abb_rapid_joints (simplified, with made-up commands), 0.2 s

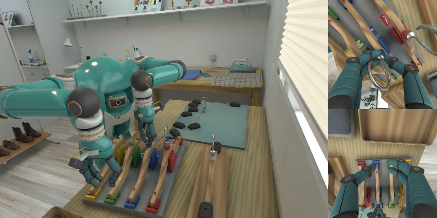R joints 105 75 -74 79 -80 93 0, 569 -345 174, -1 1 -100, -88 -47 0, 27, tips 0 -22 146, 12 21 147, -12 22 147. L joints 115 19 -69 73 -89 97 64, 482 -105 154, 1 1 -100, 97 -24 0, 4, tips 0 11 145, 12 -11 146, -12 -10 146. Torso joints 423. Base. Camera 1004 -512 563, -66 63 -40, 71 70 -7
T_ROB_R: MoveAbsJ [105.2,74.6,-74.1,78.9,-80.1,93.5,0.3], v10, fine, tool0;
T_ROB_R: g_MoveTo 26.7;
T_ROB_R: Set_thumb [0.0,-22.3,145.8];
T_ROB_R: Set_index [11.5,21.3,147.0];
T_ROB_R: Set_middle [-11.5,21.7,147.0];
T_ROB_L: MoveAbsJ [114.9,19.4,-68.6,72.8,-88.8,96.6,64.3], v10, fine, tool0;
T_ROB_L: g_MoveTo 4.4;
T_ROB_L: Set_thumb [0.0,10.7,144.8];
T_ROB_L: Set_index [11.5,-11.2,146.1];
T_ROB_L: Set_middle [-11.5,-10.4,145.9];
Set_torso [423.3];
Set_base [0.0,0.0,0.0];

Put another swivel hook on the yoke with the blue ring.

T_ROB_R: MoveAbsJ [105.2,74.6,-74.1,78.8,-80.1,93.5,0.3], v10, fine, tool0;
T_ROB_R: g_MoveTo 26.8;
T_ROB_R: Set_thumb [0.0,-22.3,145.9];
T_ROB_R: Set_index [11.5,21.5,147.0];
T_ROB_R: Set_middle [-11.5,21.8,146.9];
T_ROB_L: MoveAbsJ [114.9,19.4,-68.7,72.8,-88.9,96.5,61.8], v10, fine, tool0;
T_ROB_L: g_MoveTo 4.0;
T_ROB_L: Set_thumb [0.0,11.7,144.8];
T_ROB_L: Set_index [11.5,-12.2,146.1];
T_ROB_L: Set_middle [-11.5,-11.4,145.9];
Set_base [-0.1,0.1,0.0];
